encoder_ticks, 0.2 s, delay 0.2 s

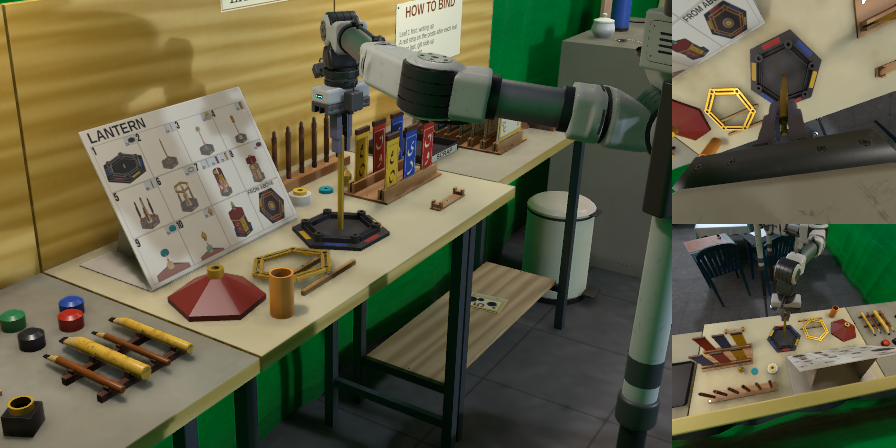R joints -55 97 88 72 -96 -94 153, 826 202 186, 0 0 -100, 18 -98 0, 12. Torso joints 675. Base. Camera -519 1081 677, 78 -50 -38, -54 -84 0
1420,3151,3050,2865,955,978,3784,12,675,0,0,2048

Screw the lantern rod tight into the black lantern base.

1425,3143,3042,2857,962,967,3923,24,675,0,0,2048
